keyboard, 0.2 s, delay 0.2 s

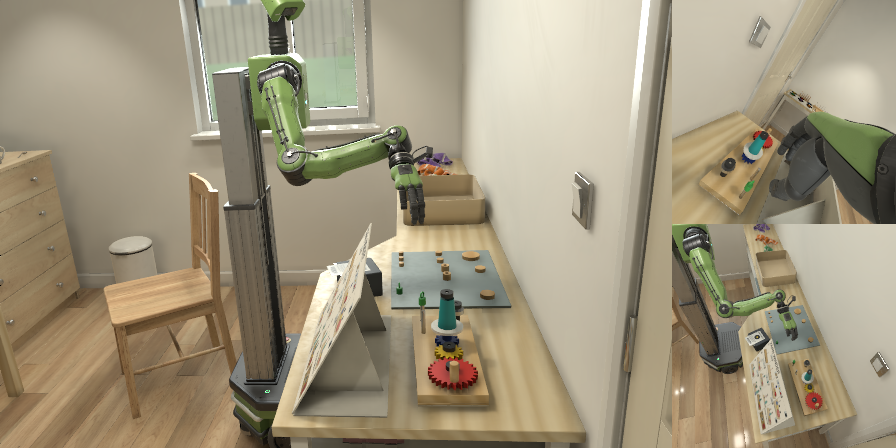R 170 458 1347, 5 97 -24, 1 -24 -97, 36, tips 15 21 124, 23 73 126, 6 72 125, -10 40 66. Base. Camera 737, -2 32 95, 100 6 0

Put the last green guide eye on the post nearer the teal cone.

> a6 f34 w20 i2 q2 x6 thumb 0 -1 1 index 1 1 0 ring 1 0 1
